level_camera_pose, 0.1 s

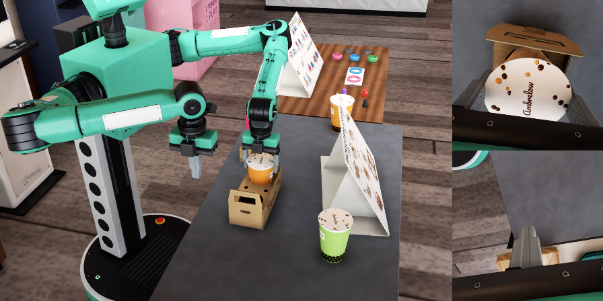R -110 719 1018, 0 100 1, 95 1 -32, 0. L 70 914 1315, -1 100 0, 95 1 -32, 89. Base. Camera 1028, -3 54 84, 100 5 0
R472680504500600501595501468000 L517729579499600500595501468089 B500500500

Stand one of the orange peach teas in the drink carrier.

L517729579499600500595501468110
